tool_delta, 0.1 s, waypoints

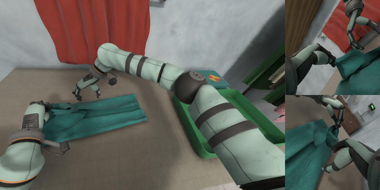R -179 379 334, 0 100 -1, -95 -1 -31, 59, tips 13 4 104, 18 75 105, 3 75 106. L -282 352 247, -26 60 75, 20 80 -57, 0, tips 11 -51 100, 17 -35 102, 4 -33 101. Base. Head -21 24. Camera 1159, 10 70 70, 99 -13 0

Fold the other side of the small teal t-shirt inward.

R502500505500500500500t500500500i500500500m501500500 L500500500t508474481i497521486m500506497 B500500500 E500501
